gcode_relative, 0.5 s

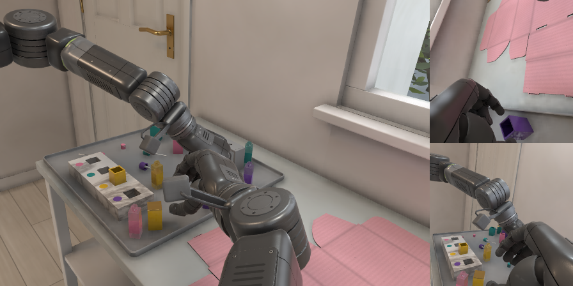R 431 -185 158, -9 71 -70, 66 57 50, 36, tips 15 21 124, 21 72 125, 4 72 125, -12 73 122, -28 75 109. L 583 -93 65, 20 16 -97, -62 78 0, 22, tips 15 -21 125, 15 -73 125, 6 -43 74, -10 -40 66, -22 -39 60. Base. Camera 149 -551 472, 62 65 -44, 74 -68 5

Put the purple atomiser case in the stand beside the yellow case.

T1 G91 G1 X0.0 Y0.0 Z0.0 A0.0 B0.0 C0.0 S36.6
T2 G91 G1 X2.7 Y2.2 Z-13.0 A0.0 B0.0 C0.0 S21.2
T2 M100 (thumb) 0.0 -2.0 0.0
